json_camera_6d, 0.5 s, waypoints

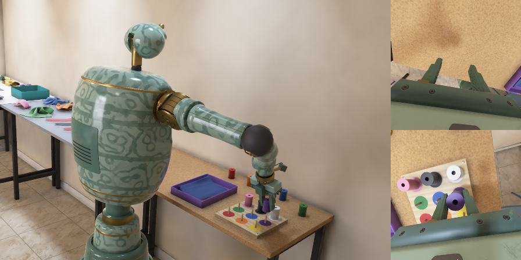R 275 284 1541, 16 86 49, 69 26 -67, 33. L -240 8 2043, -7 96 28, 76 23 -61, 60. Base. Camera 754, 8 -96 -28
{"right": {"position": [0.275, 0.284, 1.541], "rotation": [0.704, -0.445, 0.554, 0.693, 0.260, -0.672], "gripper": 0.033}, "left": {"position": [-0.240, 0.008, 2.043], "rotation": [0.644, -0.169, 0.746, 0.762, 0.229, -0.606], "gripper": 0.060}, "base": [0.000, 0.000, 0.000]}

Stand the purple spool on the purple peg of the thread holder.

{"right": {"position": [0.275, 0.295, 1.535], "rotation": [0.704, -0.445, 0.554, 0.693, 0.259, -0.673], "gripper": 0.028}, "left": {"position": [-0.240, 0.008, 2.043], "rotation": [0.644, -0.169, 0.746, 0.762, 0.229, -0.606], "gripper": 0.060}, "base": [0.000, 0.000, 0.000]}
